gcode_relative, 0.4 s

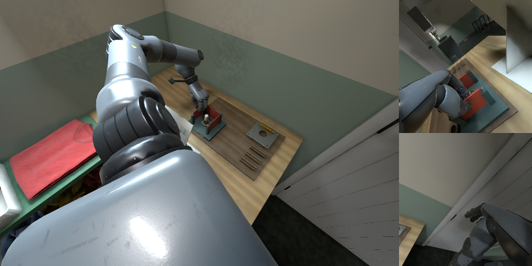R 602 2 560, 0 0 -100, 100 0 0, 96, tips 17 -13 122, 29 106 123, 6 107 125, -18 107 121. L 377 552 105, -2 -9 -100, -23 97 -8, 0, tips 17 -39 123, 24 -54 124, 6 -53 124, -13 -42 57. Base. Head 59 55. Camera 88 62 695, 30 49 -82, 86 -51 0

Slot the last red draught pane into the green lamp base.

T2 G91 G1 X-0.1 Y-0.3 Z-13.6
